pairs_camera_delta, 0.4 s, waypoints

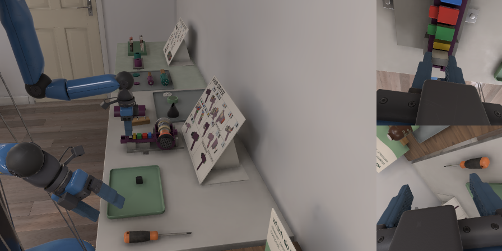R -203 204 833, 68 58 44, -72 45 52, 94. L -249 22 1419, -1 87 49, 13 48 -87, 25. Base. Camera 802, 1 -87 -49

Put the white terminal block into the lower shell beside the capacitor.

L: position x=+0 y=+8 z=+4 grip=-25 | base forward=+0 left=+0 turn_left=+0.0
